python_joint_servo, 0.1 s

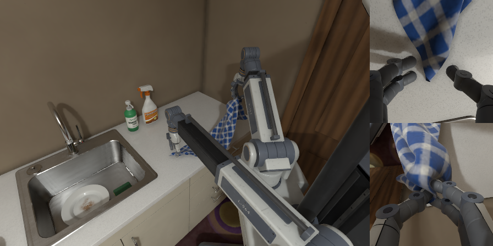R joints 82 125 7 0 -114 -37, 107 -564 1183, 3 -19 -98, 71 -69 16, 0, tips 0 -6 145, 12 6 148, -12 3 146. L joints -55 91 250 0 -91 -10, 431 -385 944, 0 -1 -100, -41 91 -1, 40, tips 0 29 145, 12 -28 146, -12 -28 146. Torso joints 666. Camera 323 340 1675, 6 -80 -60, -100 -7 -1
right.servo_j([1.430, 2.189, 0.007, 0.006, -1.990, -0.648])
right.gripper.move(0.000)
right.move_thumb(0.000, -0.006, 0.145)
right.move_index(0.012, 0.006, 0.148)
right.move_middle(-0.012, 0.003, 0.146)
left.servo_j([-0.968, 1.590, 0.250, 0.002, -1.582, -0.175])
left.gripper.move(0.040)
left.move_thumb(0.000, 0.029, 0.145)
left.move_index(0.012, -0.028, 0.146)
left.move_middle(-0.012, -0.028, 0.146)
torso.move(0.666)

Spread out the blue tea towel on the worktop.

right.move_thumb(0.000, 0.027, 0.123)
right.move_index(0.012, -0.024, 0.130)
right.move_middle(-0.012, -0.022, 0.131)
left.servo_j([-0.968, 1.574, 0.250, 0.002, -1.565, -0.177])
left.gripper.move(0.041)
